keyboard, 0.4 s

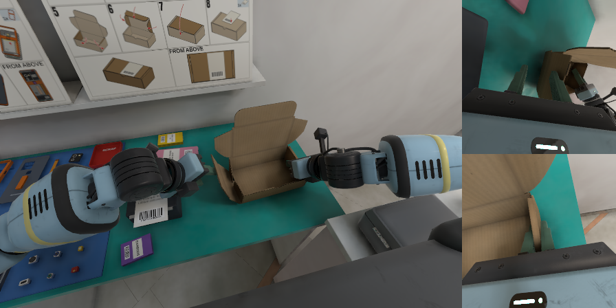R 199 478 381, -23 72 66, 95 3 30, 9. L -68 419 286, 43 75 49, 76 -60 24, 43. Base. Head -13 49. Camera 505, 0 75 66, 100 0 0

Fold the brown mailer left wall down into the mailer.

R> x5 L> d32 f2 w10 z21
